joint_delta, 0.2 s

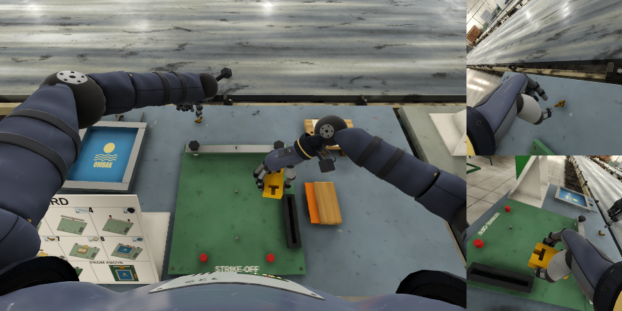R joints 36 42 -61 98 91 -67 -39, 375 -105 87, -36 3 -93, 11 99 0, 46, tips 14 17 124, 23 78 125, 6 78 125, -10 42 56, -22 42 51. L joints 74 13 -111 57 50 -70 112, 662 161 70, 0 0 -100, -68 -74 0, 7, tips 15 -29 123, 16 -58 123, 6 -44 73, -10 -40 65, -21 -39 59. Torso joints 860. Base. Head 2 60. Camera 117 2 704, 50 2 -87, 3 -100 0

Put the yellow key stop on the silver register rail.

R552413491409497463481485t503533491i499482497m500484496r500500501l500500500 L500501499502498500503494t500498499i499498501m500500500r500500500l501500500 B500500500 E499499
